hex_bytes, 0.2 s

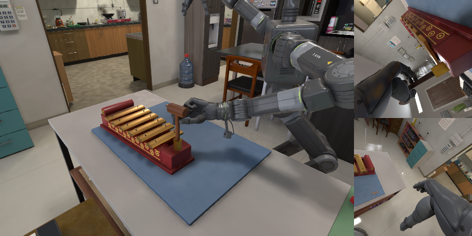R 92 54 1171, 0 100 0, -96 0 27, 96, tips 15 -12 123, 21 106 124, 4 106 125, -13 107 122, -28 104 102. L 1 346 592, -74 0 -67, 67 3 -74, 16, tips 5 -30 123, 23 -61 125, 6 -61 124, -10 -42 57, -22 -41 51. Base. Camera 532, -1 49 87, 100 1 0

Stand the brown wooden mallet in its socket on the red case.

7F87FB7FE8008008000008008008008008008008008008008008008008008008007FB8007F9800800800A1583D83181180D7B780D8007C180C8018098327F780582D800800800
